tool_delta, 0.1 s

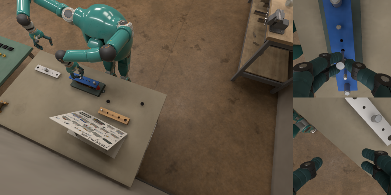R -822 914 860, -1 100 0, -91 -1 -41, 63, tips 0 -41 145, 12 39 146, -12 39 147. L -524 957 607, 3 100 4, -53 5 -85, 3, tips 0 12 145, 12 -8 146, -12 -10 147. Base. Camera 1983, -2 92 40, 100 2 0

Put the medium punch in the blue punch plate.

R500500500500500500501t500500500i500501500m500501500 L500501505501499500497t500492497i500506498m500508497 B500500500
